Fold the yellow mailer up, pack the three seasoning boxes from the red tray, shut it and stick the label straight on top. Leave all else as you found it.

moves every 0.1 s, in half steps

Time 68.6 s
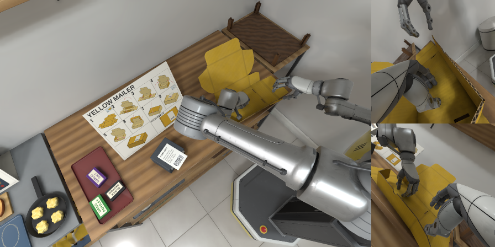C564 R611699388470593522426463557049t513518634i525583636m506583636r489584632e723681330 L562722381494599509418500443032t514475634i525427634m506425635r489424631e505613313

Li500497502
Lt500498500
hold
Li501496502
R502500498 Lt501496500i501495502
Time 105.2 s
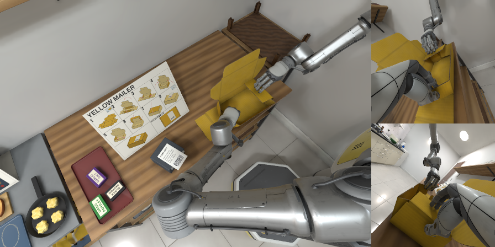C564 R593705400456588481429454447049t513518634i525582635m506584635r489584632e692611422 L548709356505597524452524415004t517460634i525440636m507440636r489440631e492629256

Ri500497500 Lt501496500i500505500m500505500r500505500
L500500500498500500500t500499499i500501499m500501499r500505500
Ri499498500 L499502508494500503500t501486495i499507497m499503498r500505500
L497504517489500506500t503475489i497512494m499506496
Ri500499500 L495506521485500509500t504468485i497516493m499508496r500506497
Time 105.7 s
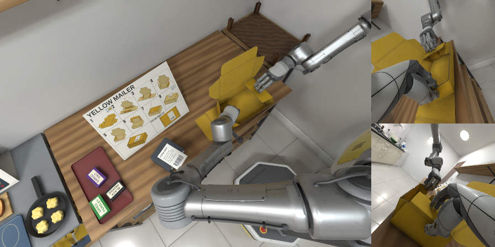C564 R593705400457588482429454446049t513518634i524582635m506584635r489584632e693611422 L548709358503598520452519415000t517458634i524444635m506443635r489444633e491626261

L493508519483502509500t503470486i497515493r500508496
L493510519485504509500t503470486m500508496
R501502496502502498500t500501500i500499500r500499500 L493512517487504508500t503470486r501507497
R499508484508506488500m500499500 L495516509t503470486m500509495
R498512476514510477500t500502500 L498518502497500505500t503471486
